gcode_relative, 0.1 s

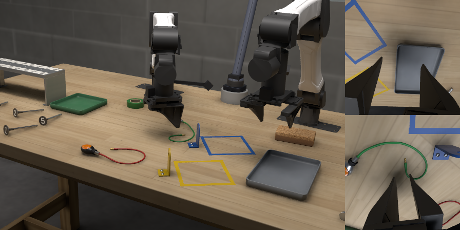R 424 9 42, 0 -1 -100, 62 79 -1, 27. L 399 298 108, -6 2 -100, 2 100 2, 75. Camera 1413 616 483, -80 -50 -34, -54 84 4

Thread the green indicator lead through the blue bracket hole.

T1 G91 G1 X0.1 Y-0.2 Z-1.3 A-0.1 B0.1 C0.2 S27.2
